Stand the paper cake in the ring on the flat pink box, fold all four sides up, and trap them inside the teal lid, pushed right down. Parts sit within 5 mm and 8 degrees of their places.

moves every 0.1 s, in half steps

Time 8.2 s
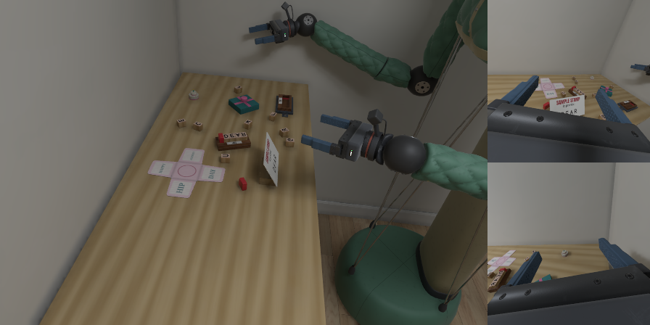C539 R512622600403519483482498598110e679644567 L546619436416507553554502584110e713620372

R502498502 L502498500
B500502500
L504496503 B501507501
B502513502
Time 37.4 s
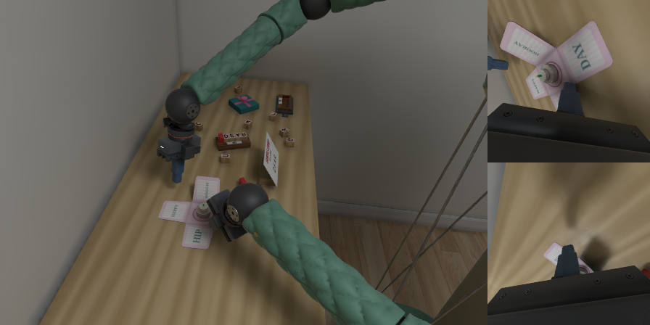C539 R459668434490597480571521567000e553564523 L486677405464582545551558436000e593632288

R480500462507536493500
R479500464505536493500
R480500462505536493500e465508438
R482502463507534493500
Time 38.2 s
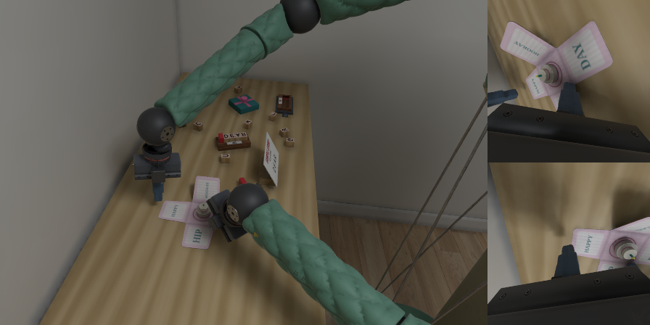C539 R449670419494600493597508524000e541567501 L486677405464582545551558436000e593631288

R486508472505536493500
R489516478505536493500
R496524487507534493500
R501524494505528495500e490514450
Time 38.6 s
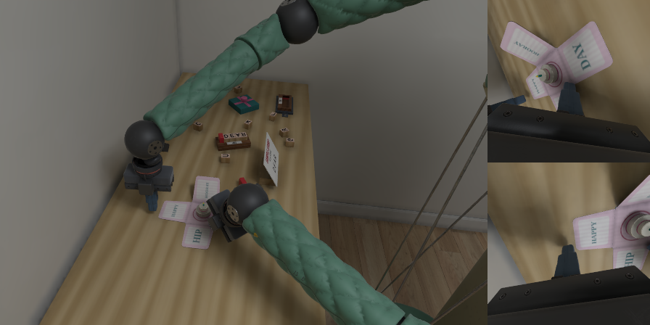C539 R447675414499600499600501495000e538571490 L486677405464581545551558437000e593631288

R502516500503518496500
R502506502502510500500
hold
hold
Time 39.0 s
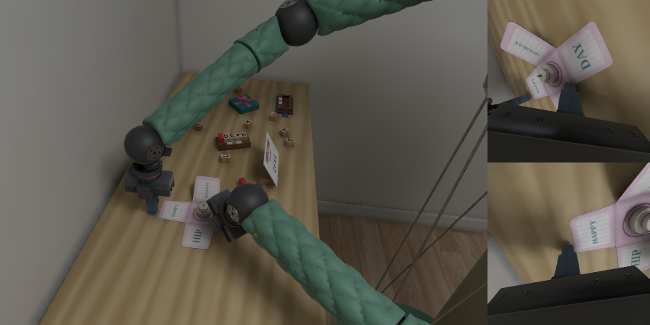C539 R447677414500600500599500488000e538571487 L486677405464581545551558437000e593631288

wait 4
R502498502
R501498504
hold
hold
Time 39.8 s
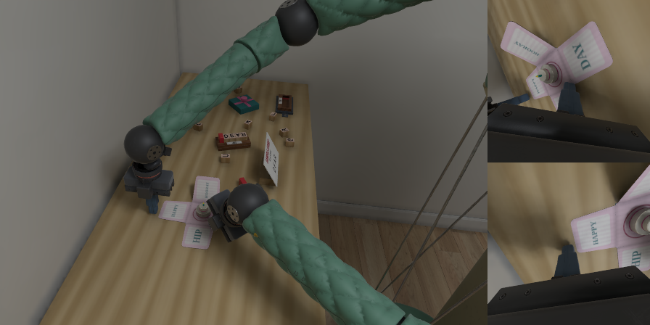C539 R446677414500600500599500488000e538571488 L486677405464581545551558437000e593631288

hold
R503498496500496498500
R501500494
R501504496500498500500
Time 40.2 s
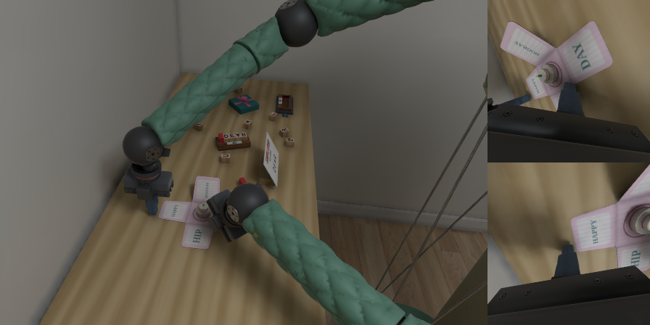C539 R446677413501600500600499490000e538571486 L486677405464581545551558437000e593631288

R502510500
R504510503
R504508503
R508504501
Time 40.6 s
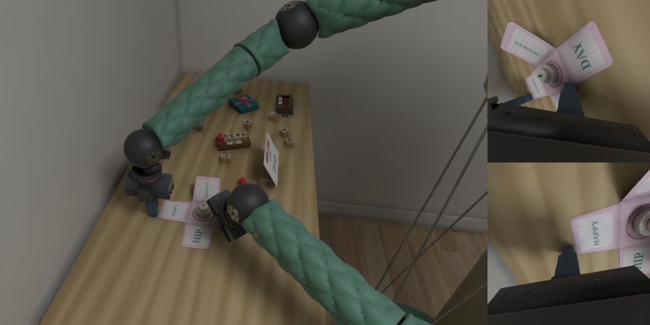C539 R447679413500600500600500490000e538572485 L486677405464581545551558437000e593631288

R514504500
R516504500
R514502500
R510500500
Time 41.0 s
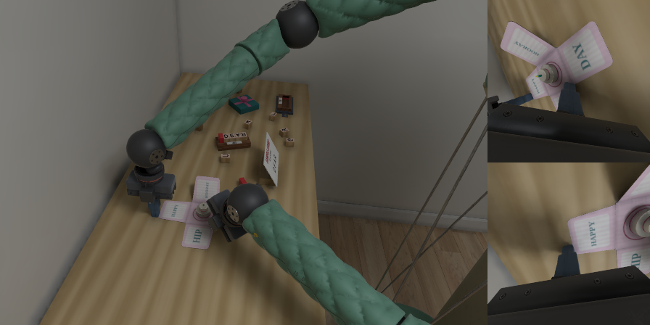C539 R448679413500600500600500490000e538572487 L486677405464581545551558437000e593631288

R508496499
R508488499
R510478500
R512468498
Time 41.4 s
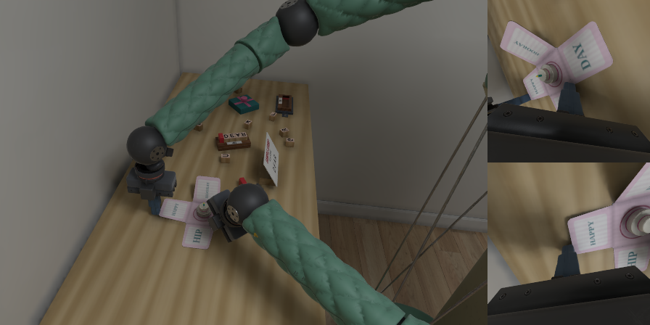C539 R448676414500600500600500490000e539572489 L486677405464582545551558436000e593631288

R516462499
R521460497
R527464498e496486512
R527470496
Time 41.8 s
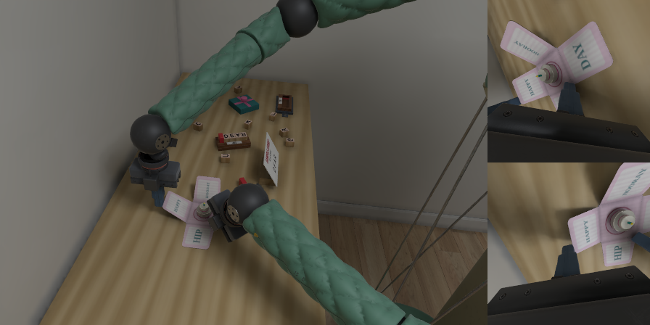C539 R452668413499600500600501490000e538568494 L486677405464582545551558436000e593632288

R523480497
R498502502499500494500
R473524506499500492500
R467538507500500490500
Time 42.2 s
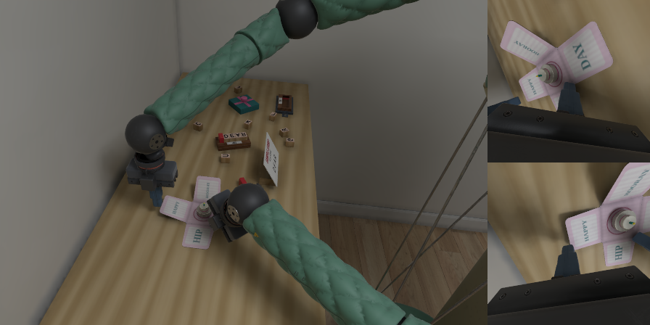C539 R449670414504600500599496490000e538568492 L486677405464582545551558436000e593632288

R472542508500500490500
R493536509499500492500
R513520506499500492500
R527494506498500490500
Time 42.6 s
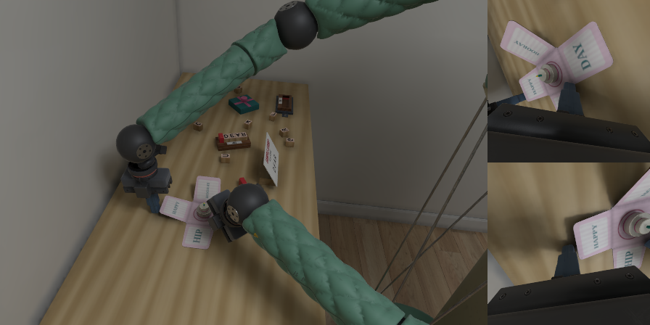C539 R449677415512599499599488490000e537572484 L486677405464582545551558436000e593632288

R536470504498500486500
R542458504499500482500
R550460502499500480500e497490506
R557474501499498482500e499496506
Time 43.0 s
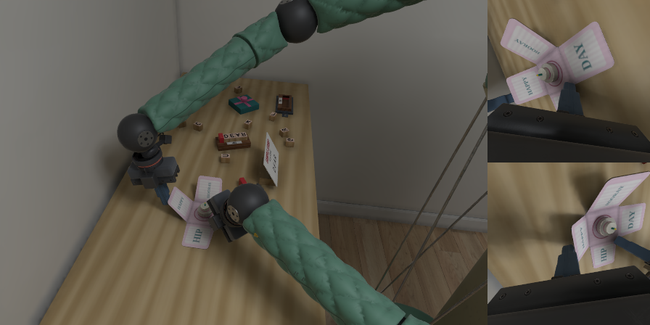C539 R456670416523597498597477490000e538570489 L487677405464582545551558436000e593632288

R557482501499498482500e504504503
R557492501497500481500e506514499
R557504497497500481500e507518493
R547512499500500488500
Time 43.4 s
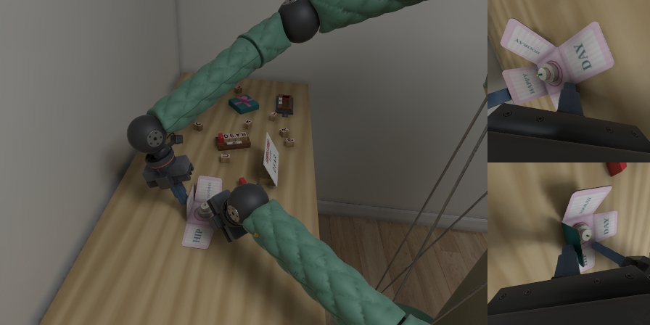C539 R469669415537593496593463492000e540571493 L487677405464582545551558436000e593632288

R536512500
R520508501
R504500501500500502500
R477490503501500506500
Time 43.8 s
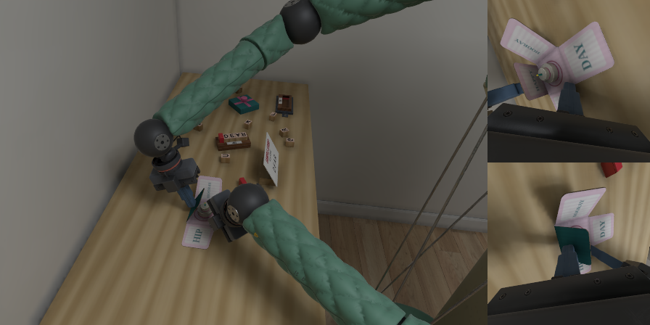C539 R472670416536593497593463491000e541572495 L487677405464582545551558436000e593632288

R450482506500500512500
R429476515501500522500
R421476524504502529500e483478489 L502502498
R443482528501510518500e489484492 L505488495e488494496
